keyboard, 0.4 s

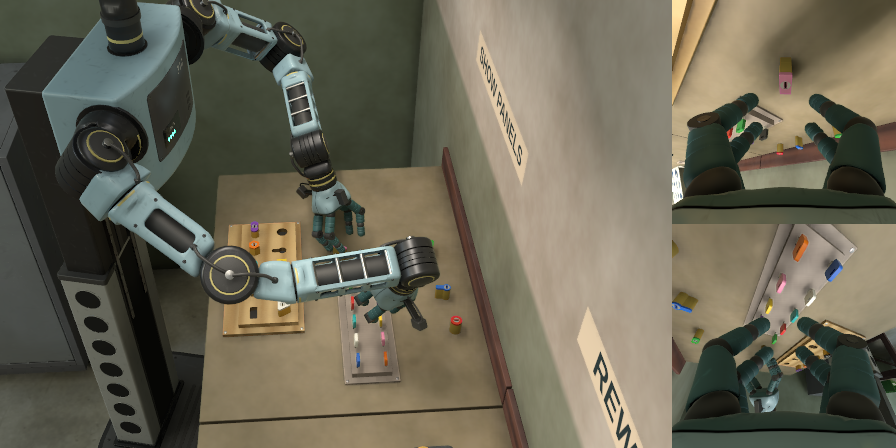R 77 1122 971, -23 90 36, -85 0 -53, 27, tips 19 -22 131, 19 22 132, -19 21 131, -19 -21 131. L 12 1185 1218, 32 91 -27, 64 1 77, 52, tips 18 34 131, 19 -34 131, -19 -33 131, -19 33 131. Base. Camera 1255, 0 68 73, 100 1 0

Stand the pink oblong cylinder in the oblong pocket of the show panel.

L> f5 w1 x4 thumb 0 -6 1 index 0 6 0 middle 0 6 0 ring 0 -6 0
